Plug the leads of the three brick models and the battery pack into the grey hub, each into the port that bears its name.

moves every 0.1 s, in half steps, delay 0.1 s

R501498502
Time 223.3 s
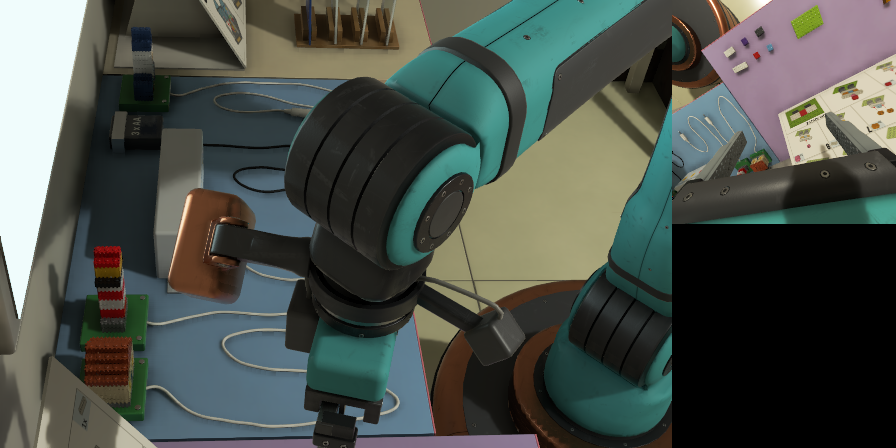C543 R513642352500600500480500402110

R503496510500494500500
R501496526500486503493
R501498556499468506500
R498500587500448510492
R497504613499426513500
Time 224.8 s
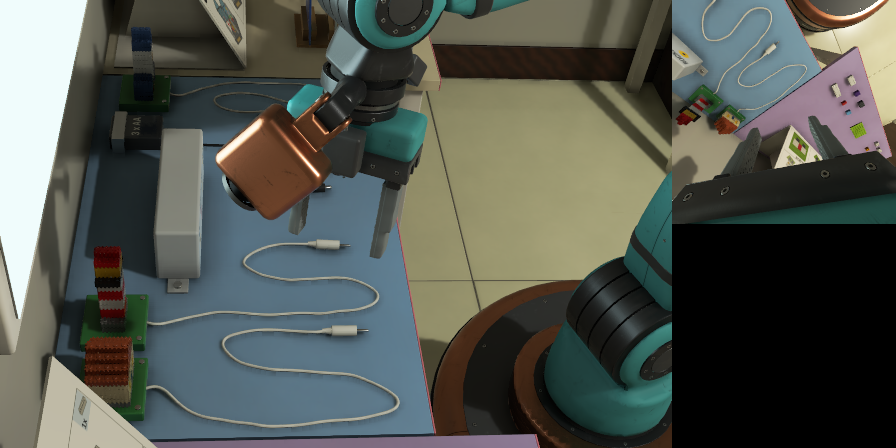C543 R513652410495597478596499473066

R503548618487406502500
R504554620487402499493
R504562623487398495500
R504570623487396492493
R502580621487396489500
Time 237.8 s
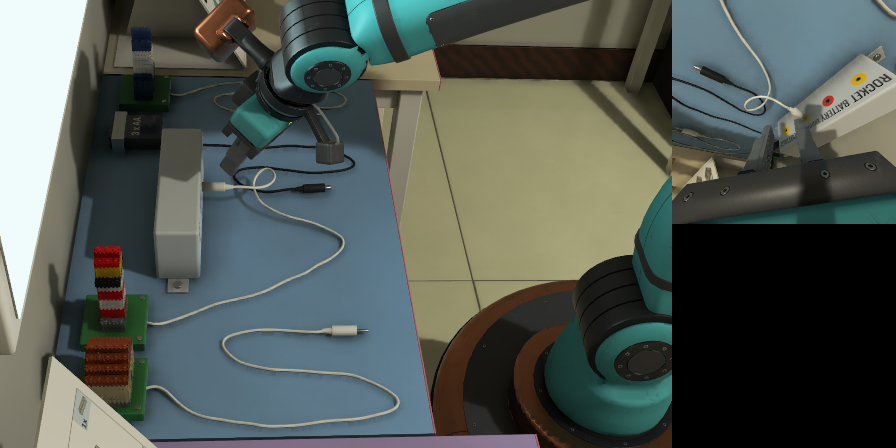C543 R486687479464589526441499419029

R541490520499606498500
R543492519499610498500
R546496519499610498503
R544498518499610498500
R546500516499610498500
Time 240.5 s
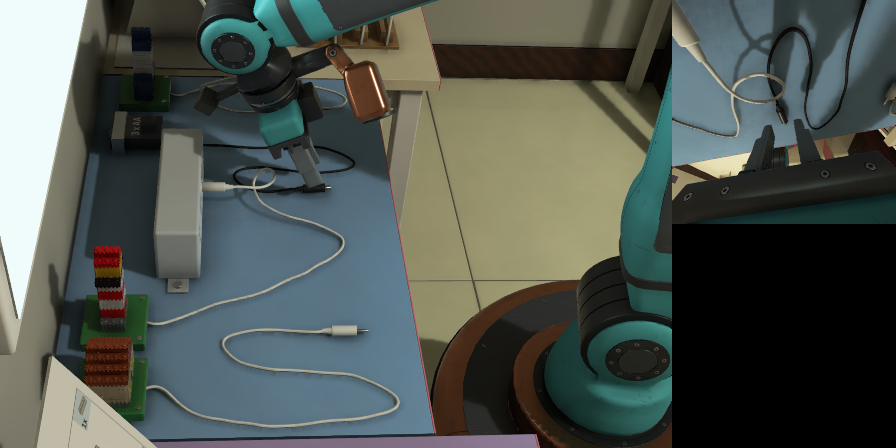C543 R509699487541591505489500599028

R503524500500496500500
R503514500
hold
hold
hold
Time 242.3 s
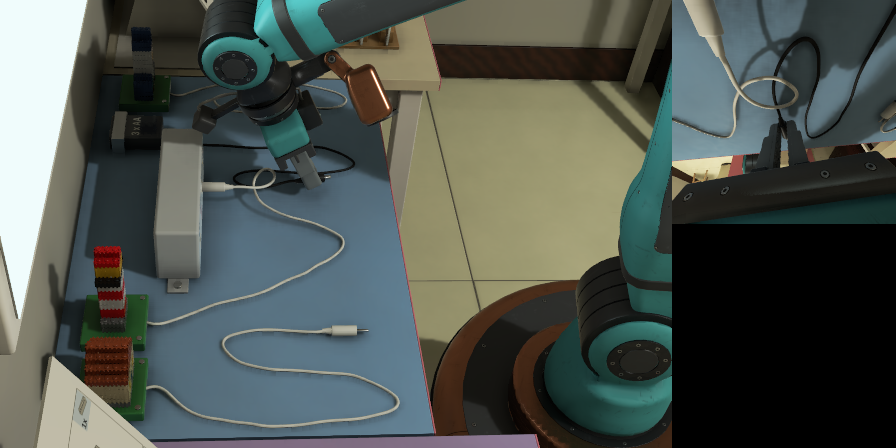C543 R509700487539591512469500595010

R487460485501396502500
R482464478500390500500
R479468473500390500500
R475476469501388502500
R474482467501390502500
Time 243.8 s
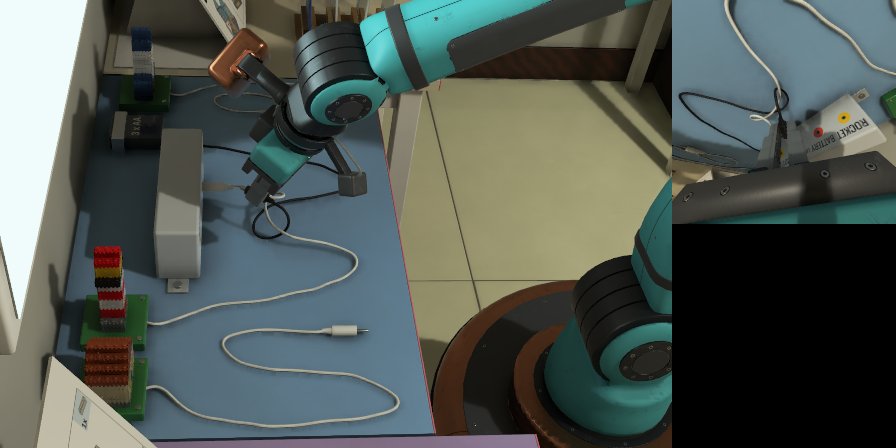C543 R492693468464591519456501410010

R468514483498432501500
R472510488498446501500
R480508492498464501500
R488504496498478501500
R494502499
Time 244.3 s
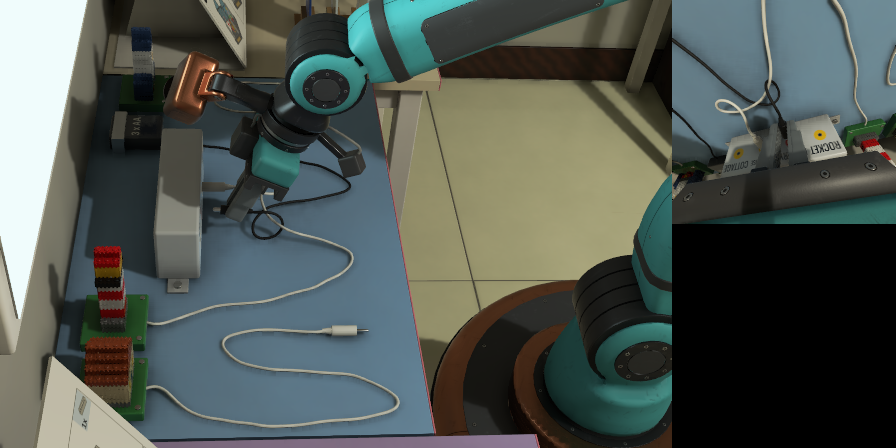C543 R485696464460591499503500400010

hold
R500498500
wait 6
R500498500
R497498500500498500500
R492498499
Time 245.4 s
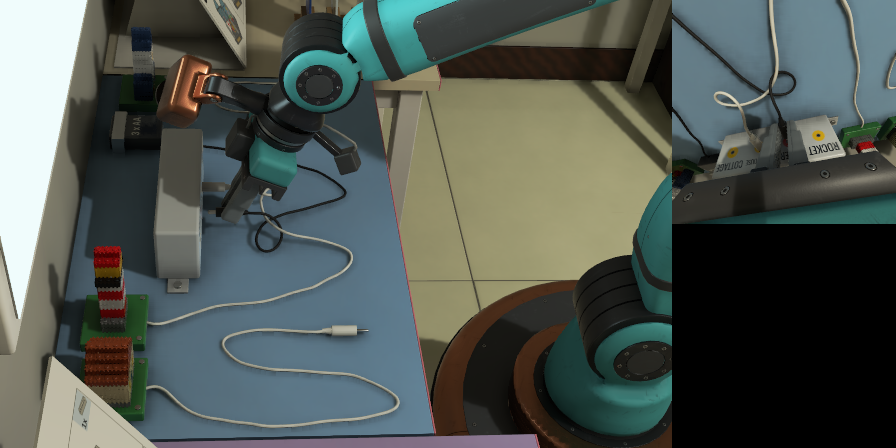C543 R484696464459591497507500400010

R489498498
R489498498
R489498498
R490498500
R489498498
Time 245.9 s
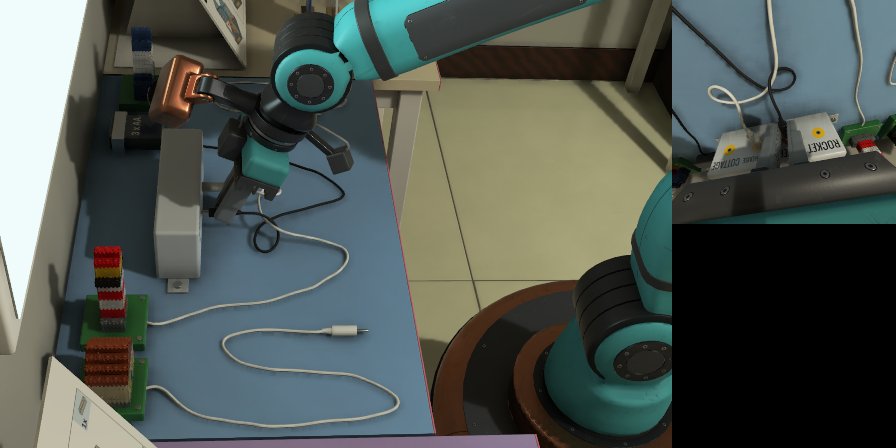C543 R482696464460591497508500400010

R486498498
R484498499
R482498498
R480498497
R482498498
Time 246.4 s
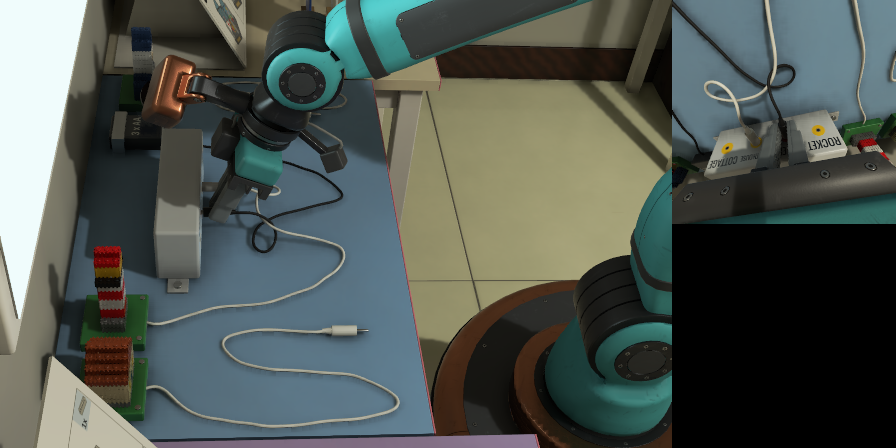C543 R480696464461592497508500400010

hold
hold
R489498498
R494498499
R503498500
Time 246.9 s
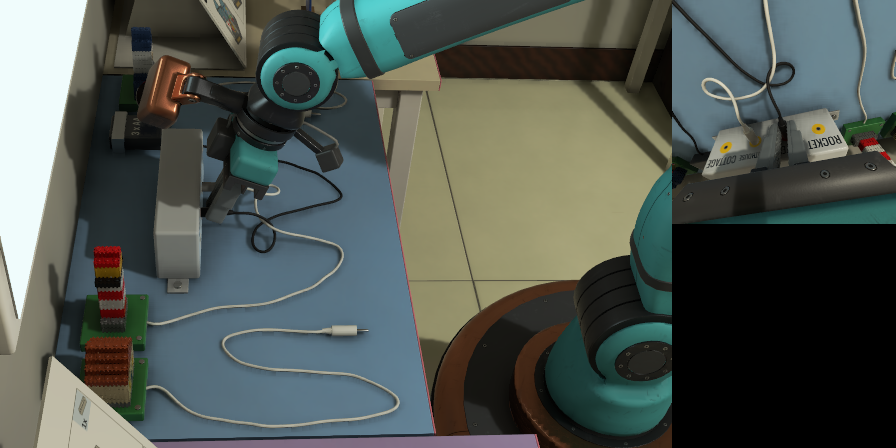C543 R480696464462592497507500400010

R504498499
hold
hold
hold
hold
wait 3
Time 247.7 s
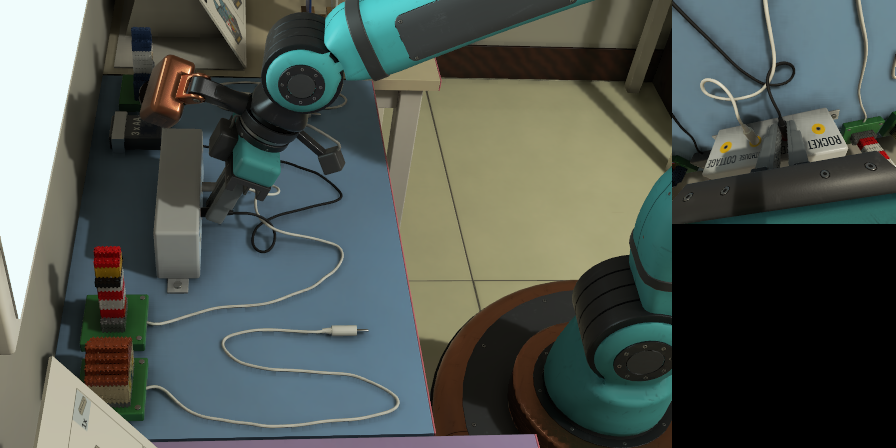C543 R480696464459591497508500400010

R502498499500500500516
hold
hold
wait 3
R503492500
R507484500
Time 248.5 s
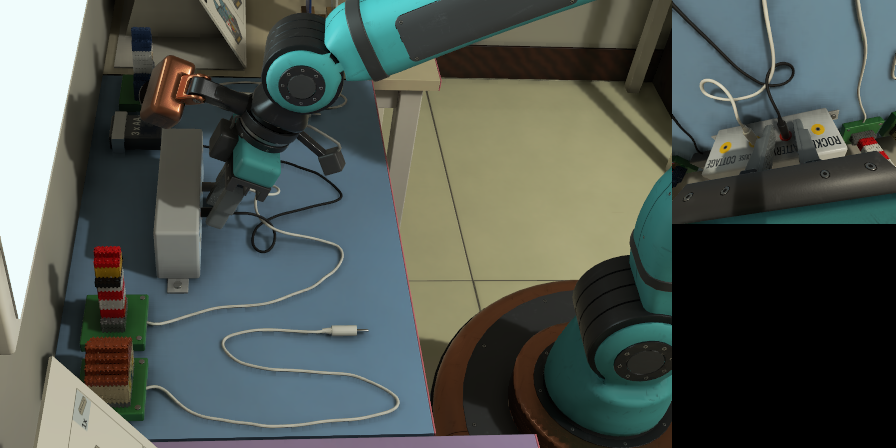C543 R480696463459591497508500400026

R514472495500494500500
R524464488500486500500
R531462478500466503500
R538468471500448503500
R542474465498428504500
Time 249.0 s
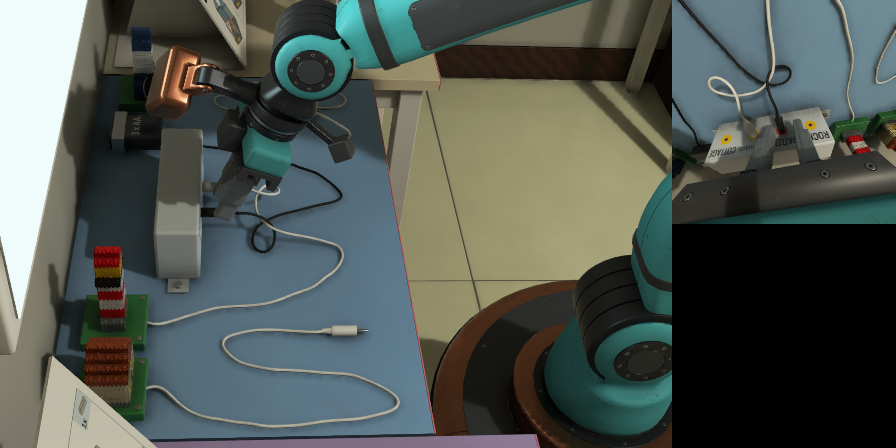C543 R483691462460591494515500401026

R544478462498414504503
R544482459498404504500
R546484458495396503500
R549488455494392502500
R550492457494392502500
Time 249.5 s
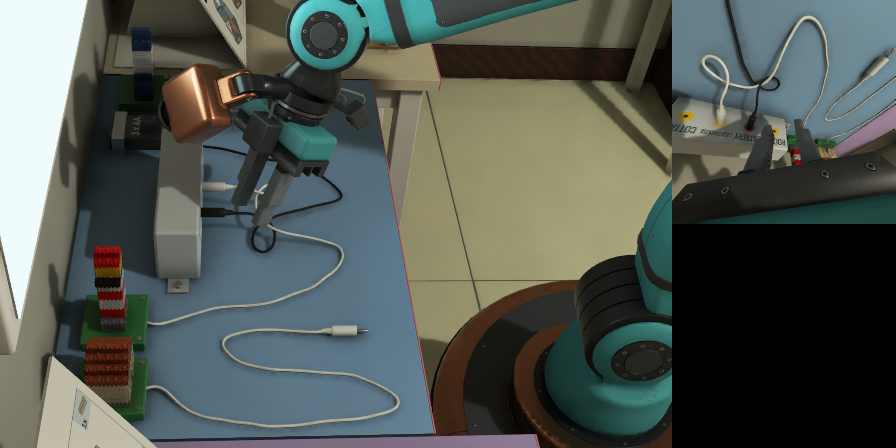C543 R492687454468590471569501428029

R550494457494392502500
R550496457493392500503
R549498455493390497500
R549500458493390497500
R549502458495392496500
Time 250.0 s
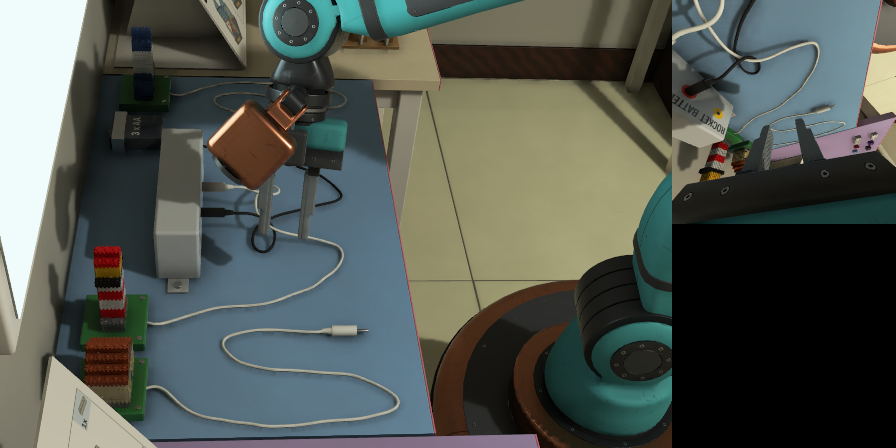C543 R501686445495589454600501491032

R548502461494392495500
R547506462495392493500
R544508462495390493503
R542510463498392494500
R541514464498394494500
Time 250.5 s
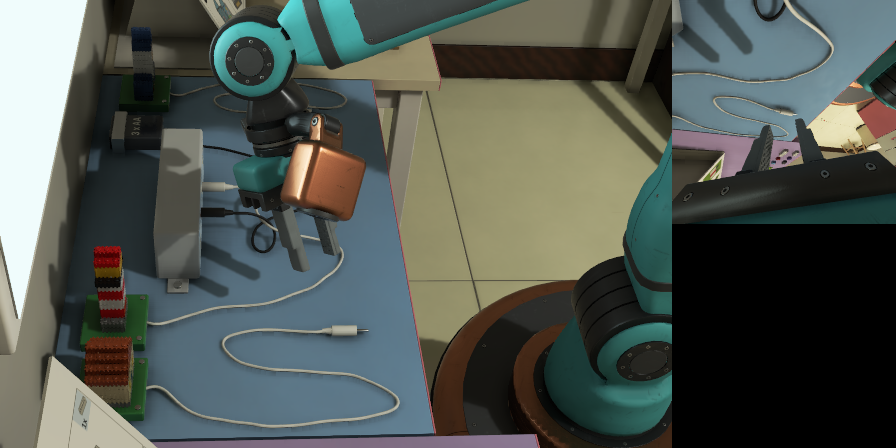C543 R510687437532587462576501565032

R536518465498402494500
R533524467498414494500
R523524474499432496500
R517524483499450496500
R510520490500468497500
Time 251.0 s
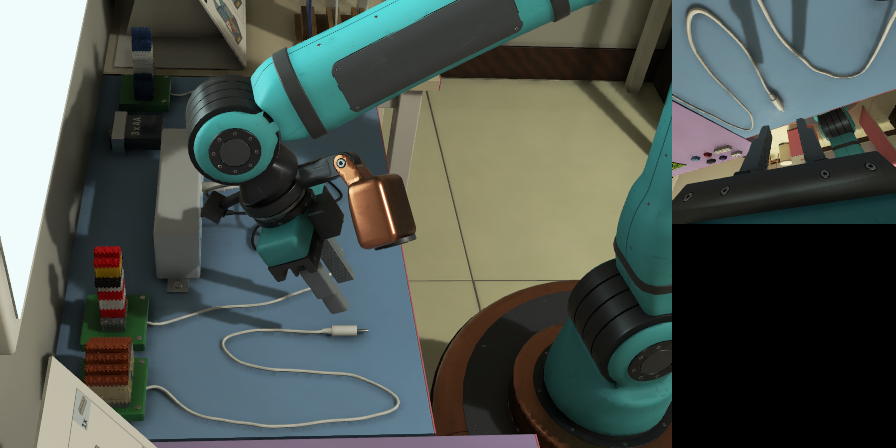C543 R518692428553585494510500599035

R507516495500482497500
R504508499500490500500
R501502502500496500500
R501500502
hold
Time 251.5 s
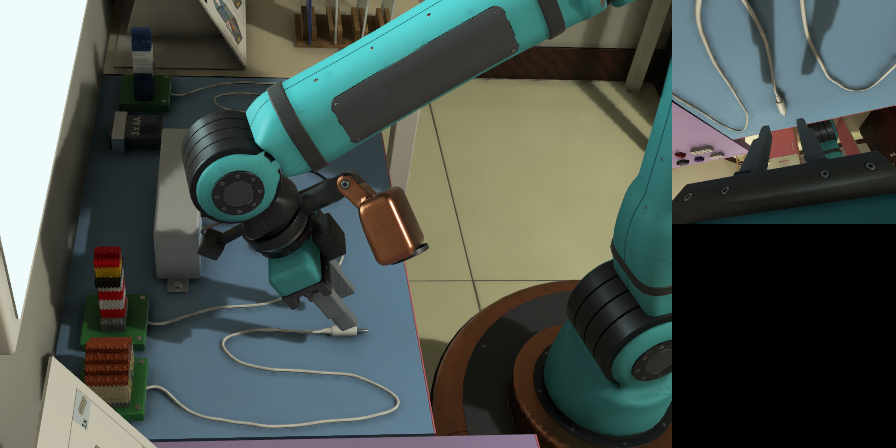C543 R519695427554584503494500600035

hold
hold
R501510502500500500496
R500526503500500500493
R497538502
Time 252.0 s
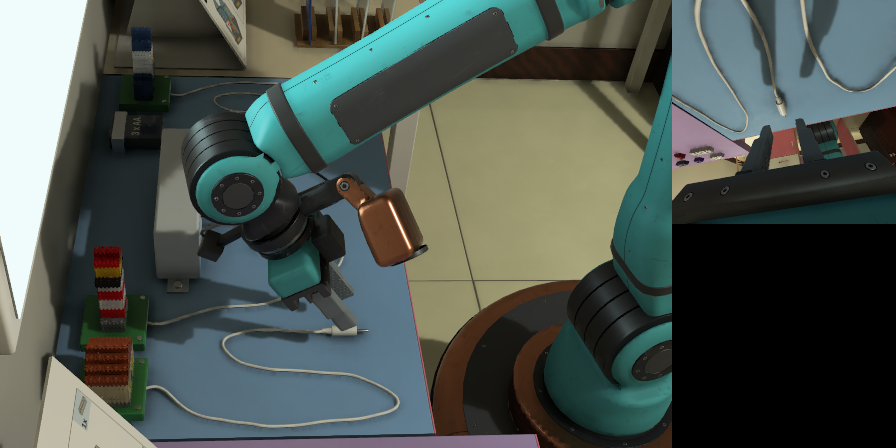C543 R519696427554584503494500600028

R498542501
R498534501
R501524502
R501512502
hold
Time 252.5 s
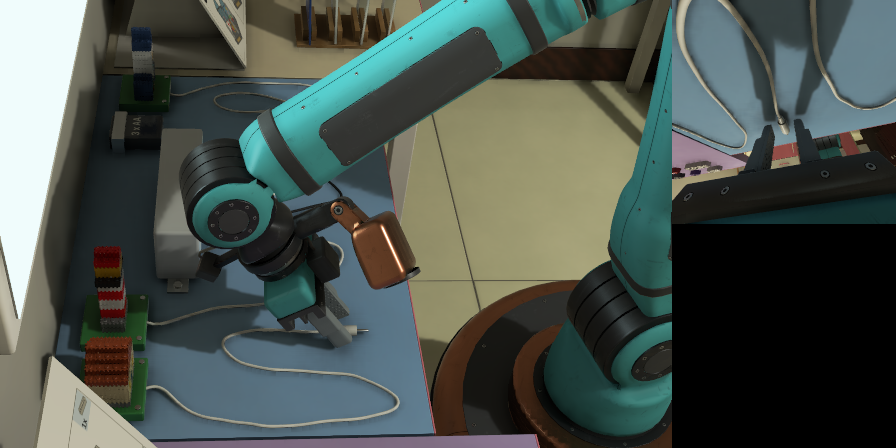C543 R519704427554584503494500600028

R503500500
hold
R503498500500498500472
R501498502
hold
hold
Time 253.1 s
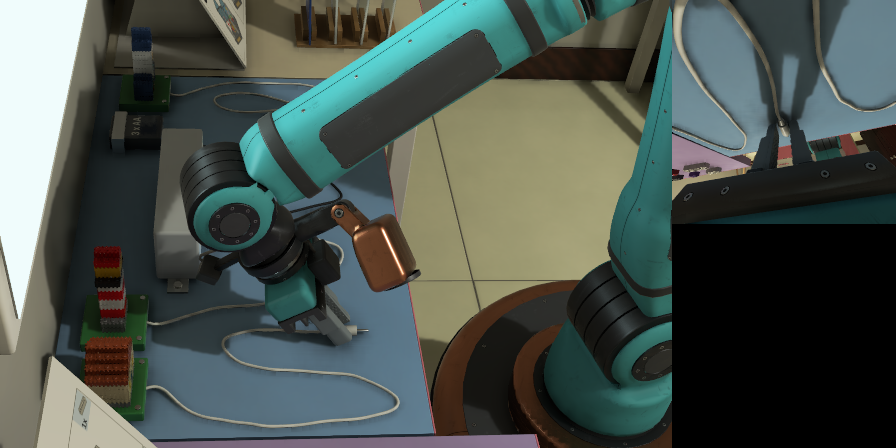C543 R519704427554584504494500600011

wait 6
R502498503
hold
hold
hold
R501490502500502503500
R501480504500504503500
R499464513500516500500
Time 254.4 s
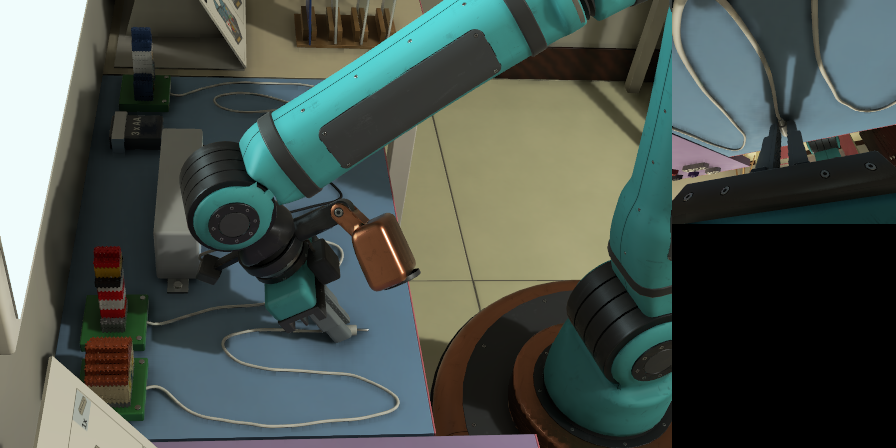C543 R519704428554584504494500600010

R495452523500530500500
R488448535500552500500
R484452546500572500500
R479460554500588500500
R476466559500596500500
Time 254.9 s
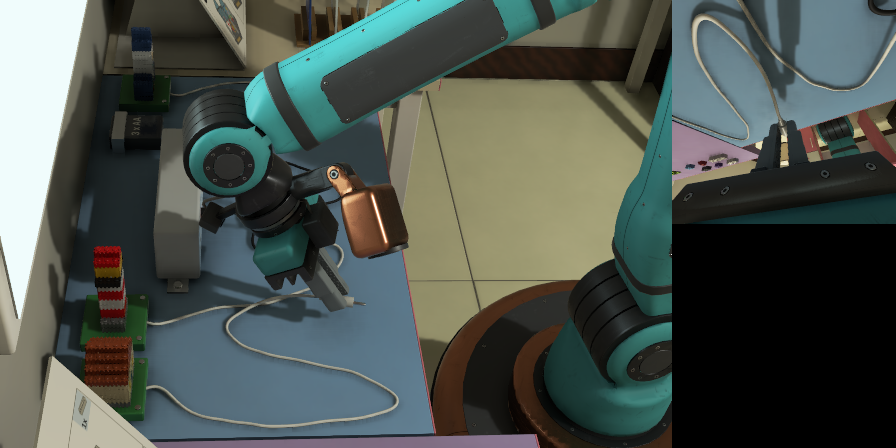C543 R517696433553584489520500598010

R474474563500600500500
R472478564500602500500
R471484567500602503500
R469488566500602503500
R468490569501602502500
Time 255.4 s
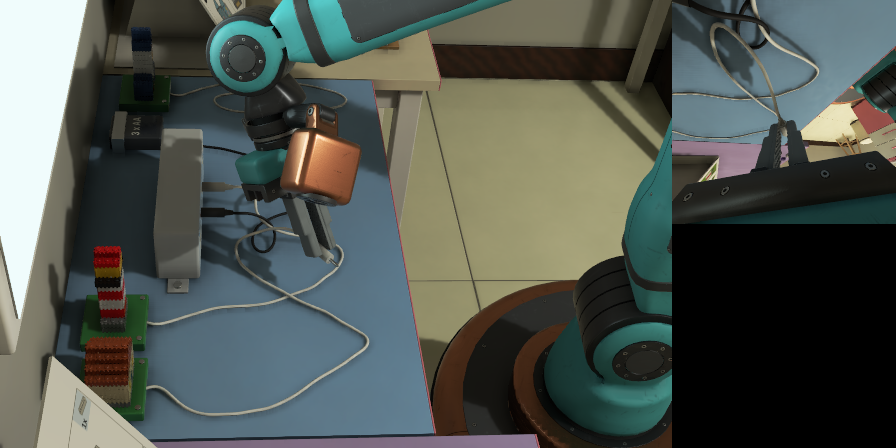C543 R511690446533584456580499560010

R467494568501604502500
R465496569501604502500
R467498570501602502500
R465500571501602502500
R463504573501602502500
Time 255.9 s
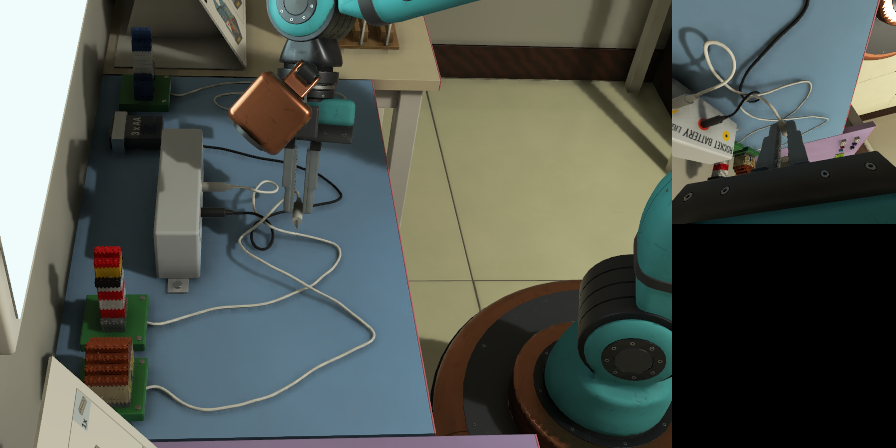C543 R504689460494584446599499488010

R462506571501604502500
R462508571503604500500
R459510571504602502500
R457512567504600502500
R455514561502590503500
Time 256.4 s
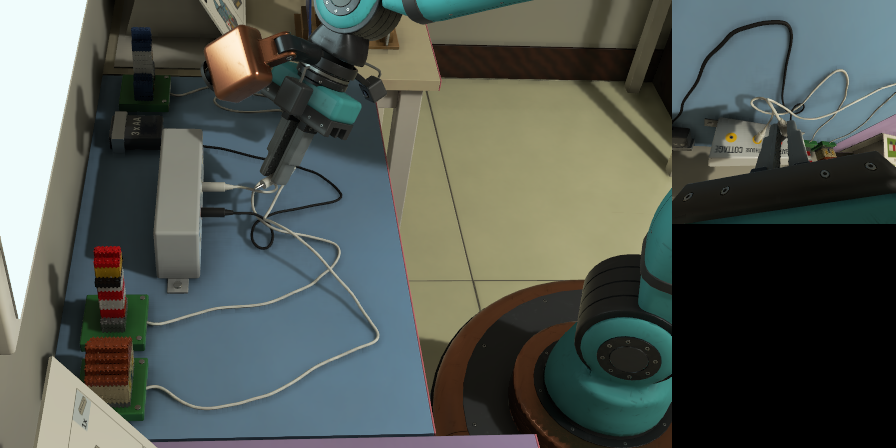C543 R497691474462584461569498428010

R453516555502578503500
R457516540502560503500
R462514527503544500500
R472510512503528500500
R481506504503516500500
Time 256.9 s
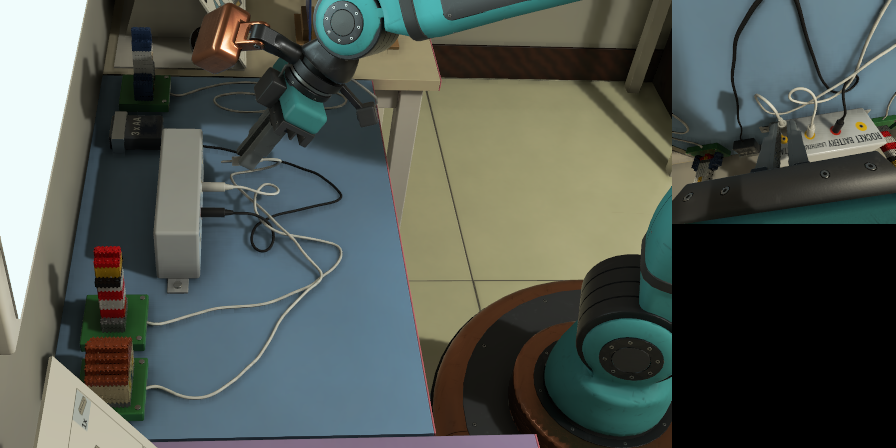C543 R487694487446584491515499401010

R488504501
hold
hold
R502498499500500500500
R502498499
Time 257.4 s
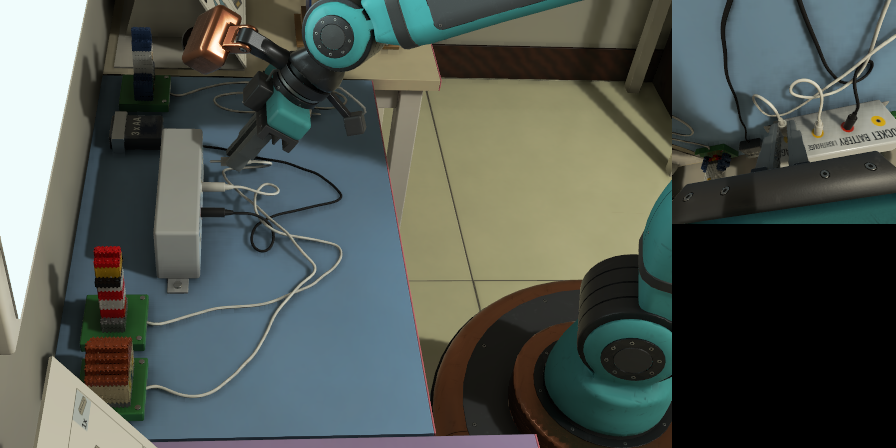C543 R484696487446584496507500400010

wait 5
R500498497
hold
hold
hold
hold
R498498501499500498500
R496498501499500496500
R490498500
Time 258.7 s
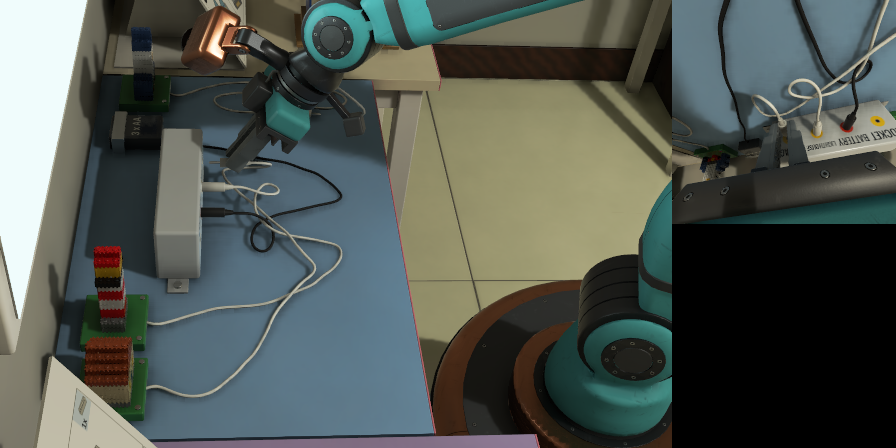C543 R483696487446584496508500400010

R489498498
R489496498
R489496498
R489498498
R487498499
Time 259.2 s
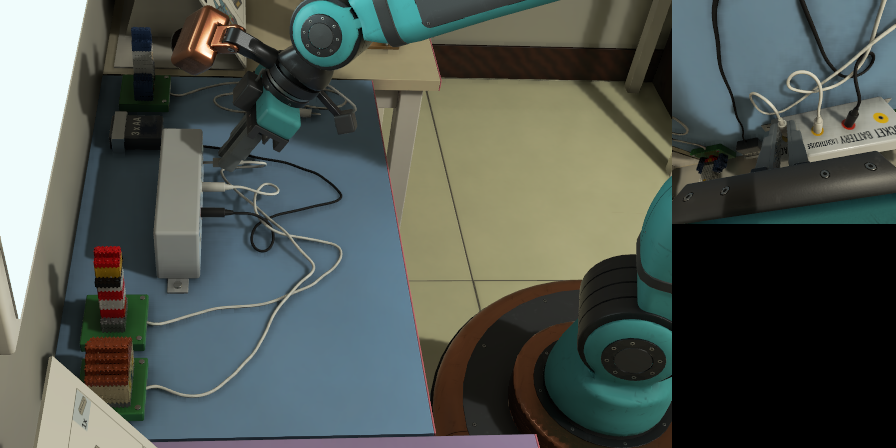C543 R481696487448585496508500400010

R487498499
R487498499
R487498499
R484498499
R482498498
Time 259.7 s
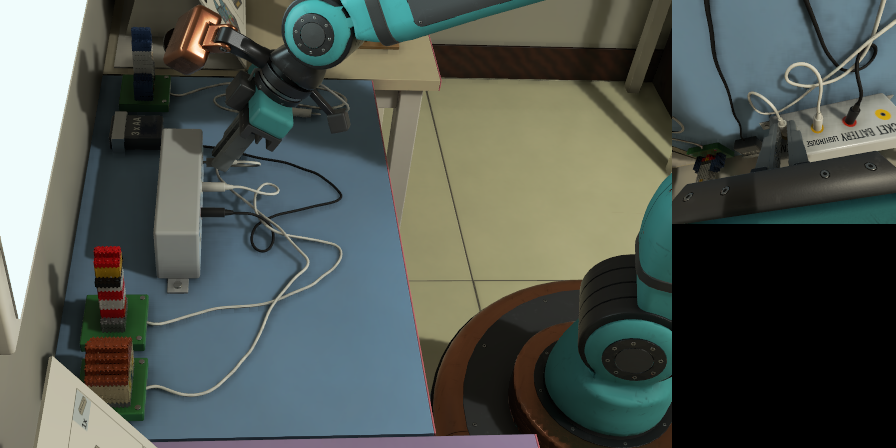C543 R479696487448585496508500400010

R482498498
hold
hold
R496498501
R503498500
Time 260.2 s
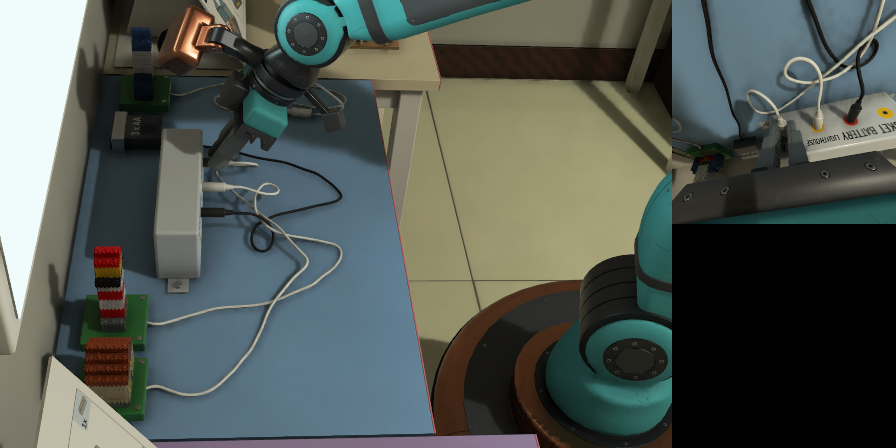C543 R478696487450586496508500400010

R506498501
hold
hold
hold
hold
hold
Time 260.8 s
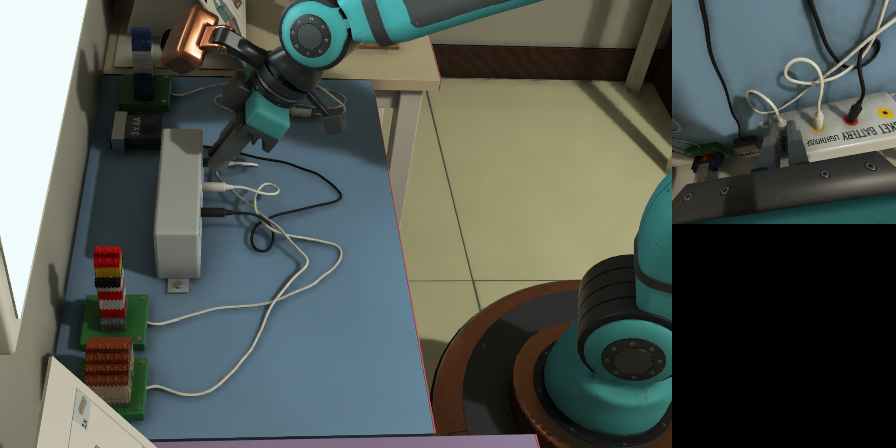C543 R478696487447585496508500400010

hold
hold
R503496500500500500516
hold
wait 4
R503494500
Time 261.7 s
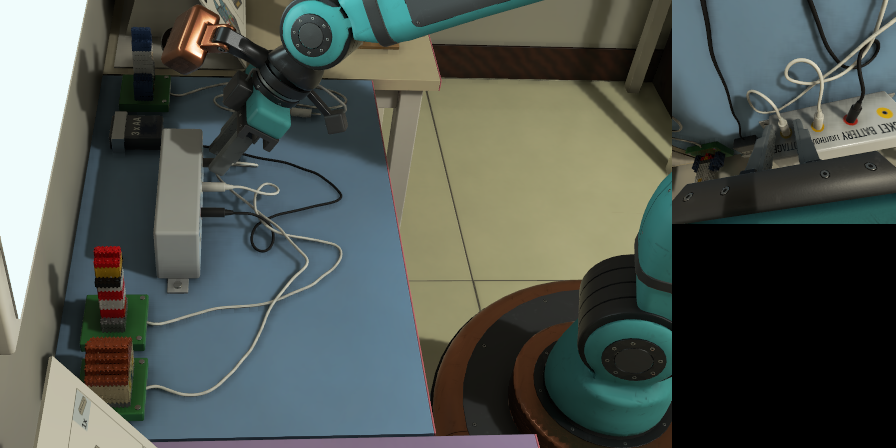C543 R478696487447585496508500400026

R504486502500502500500
R510476507500506500500
R516468513500514500500
R522466521500530500500
R524468527500548500500
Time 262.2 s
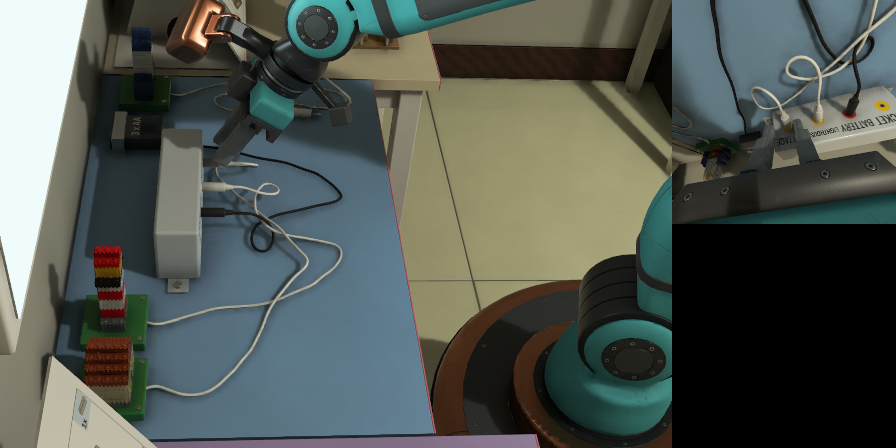C543 R480692488447585498503500400026

R525474531500562500500
R525480531501568502500
R522484531501572502503
R523486533501576502500
R524486534501580502500
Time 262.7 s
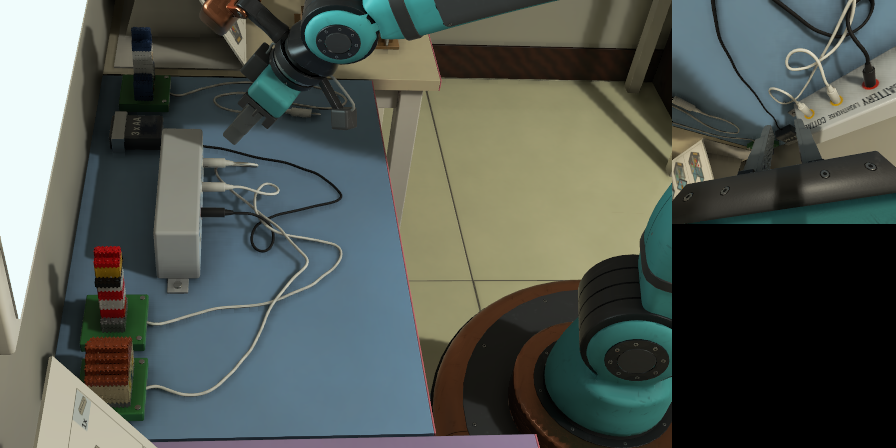C543 R484688494451585519464499407030

R528490539503588500500
R530490542503594500500
R531492544503602500500
R532494546503604500503
R532496546502606499500
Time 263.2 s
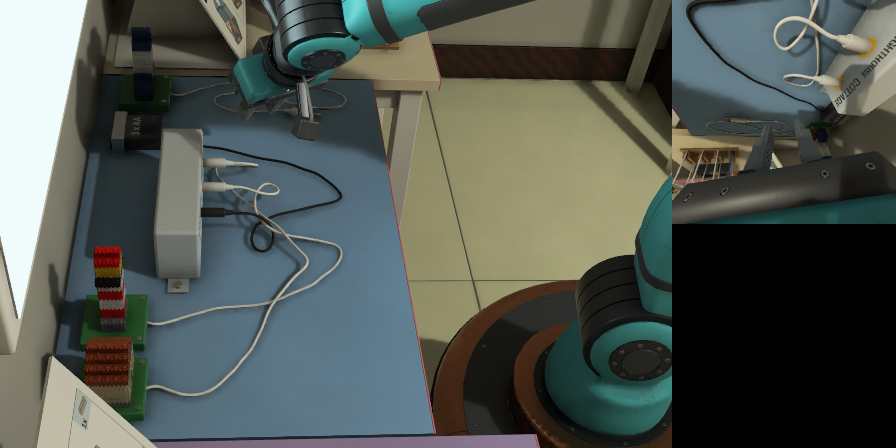C543 R490686502471584545415499447029

R532498546502606499500
R533500543502606499500
R533502543500604497500
R532504541500604497500
R531506540500604497500
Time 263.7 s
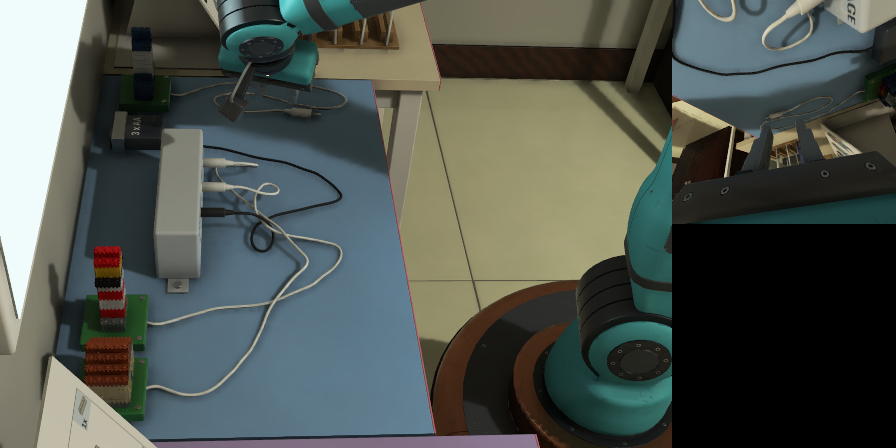C543 R497686512514584552404499528032

R528508539500606497500
R528510539499606496503
R525512539499606496500
R524516537499604496500
R520518532498596497500
